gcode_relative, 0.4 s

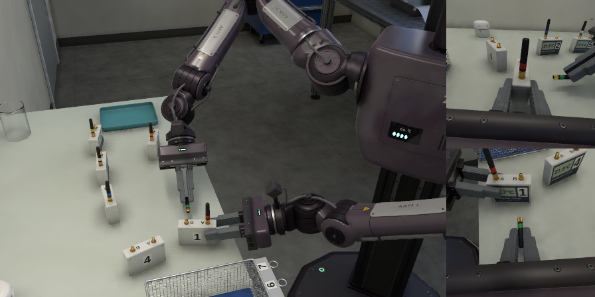R 373 -433 40, 57 46 -68, 62 -79 -2, 7. L 431 -335 39, 49 -85 -21, -87 -50 0, 25. Camera 1002 8 692, -73 -40 -56, -49 87 1

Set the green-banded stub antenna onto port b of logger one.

T1 G91 G1 X11.5 Y8.0 Z64.6 A1.3 B21.5 C-21.1 S0.4
T2 G91 G1 X0.1 Y0.4 Z0.1 A0.0 B0.0 C0.0 S0.3
